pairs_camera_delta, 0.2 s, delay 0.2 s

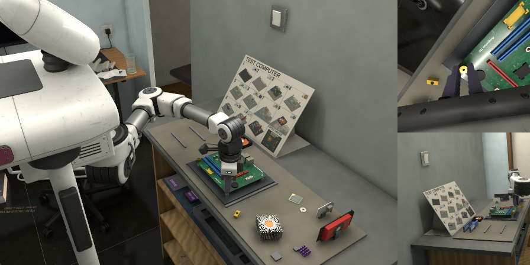R 95 177 1131, 0 83 55, 8 -55 83, 14. Base. Camera 827, 0 -84 -55

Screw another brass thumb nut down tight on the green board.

position x=+1 y=+0 z=-1 rotation rx=+0.1 ry=+21.3 rz=+14.1 grip=+15 | base forward=+0 left=+0 turn_left=+0.0
